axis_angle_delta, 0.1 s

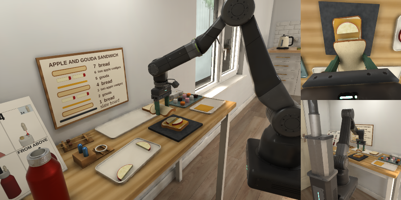R 571 -17 931, -1 0 -100, 23 97 0, 71. Base. Camera 247 775 1294, 42 -85 -34, -91 -42 -7

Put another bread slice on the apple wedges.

position: -4.3 0.7 -0.3; rotation: -0.01 0.16 0.99 0.5; gripper: 7.1
base: 0.0 0.0 0.0
